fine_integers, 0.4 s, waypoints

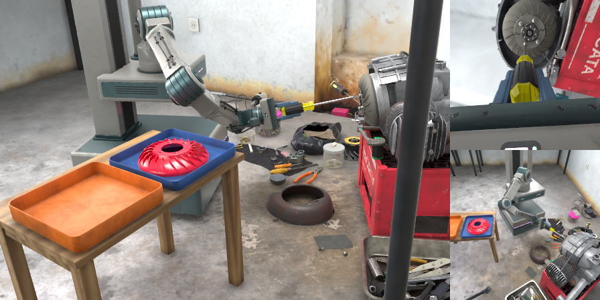R 557 6 370, 97 13 20, 22 -22 -95, 31. Base. Camera 746 -1589 952, -25 87 -42, 97 25 -6
55721,553,37011,-12601,8518,-13880,3078,0,0,0

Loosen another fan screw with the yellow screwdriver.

55831,742,36967,-12705,8509,-13877,2103,0,0,1
